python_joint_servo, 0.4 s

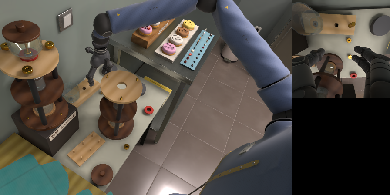R joints 112 13 -127 80 -62 26 -120, 897 -50 926, -1 0 -100, 11 -99 0, 85, tips 0 -61 177, 15 48 178, -15 44 178. Torso joints 649. Camera 298 517 1816, 29 -56 -77, -75 -64 18
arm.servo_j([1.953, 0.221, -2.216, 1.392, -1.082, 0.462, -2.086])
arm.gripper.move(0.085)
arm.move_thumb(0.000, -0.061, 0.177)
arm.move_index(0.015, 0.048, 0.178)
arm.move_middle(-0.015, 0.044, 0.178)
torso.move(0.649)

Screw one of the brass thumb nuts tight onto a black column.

arm.servo_j([1.848, 0.259, -2.215, 1.357, -1.058, 0.375, -2.053])
arm.gripper.move(0.054)
arm.move_thumb(0.000, -0.043, 0.177)
arm.move_index(0.015, 0.032, 0.178)
arm.move_middle(-0.015, 0.032, 0.178)
